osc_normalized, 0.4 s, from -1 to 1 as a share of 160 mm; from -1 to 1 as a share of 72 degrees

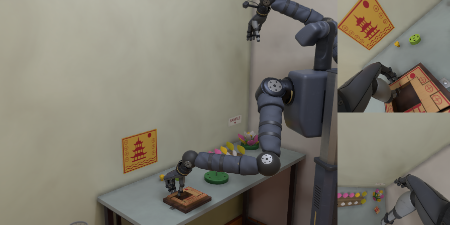R 450 141 1380, 0 0 -100, 100 0 0, 96, tips 15 -12 123, 21 106 124, 4 106 125, -13 107 122, -28 104 102. L 116 633 734, 0 0 -100, -85 -53 0, 18, tips 15 -29 124, 24 -62 125, 7 -62 126, -10 -43 56, -22 -42 50. Base. Camera -1357 952 1509, 95 -19 -26, -20 -98 -2

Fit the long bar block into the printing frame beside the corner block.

[0.000, 0.000, 0.000, 0.000, 0.000, 0.000, -1.00, 0.000, 0.000, 0.000, 0.000, 0.000, 0.000, 0.000, 0.000, 0.000, 0.000, 0.000, 0.000, 0.000, 0.000, 0.000, -0.001, -0.003, 0.075, 0.000, 0.000, 0.000, 0.45, -0.003, 0.089, 0.015, 0.006, -0.060, 0.008, 0.005, -0.060, 0.015, 0.000, 0.000, 0.000, 0.000, 0.000, 0.000, 0.000, 0.000, 0.000]
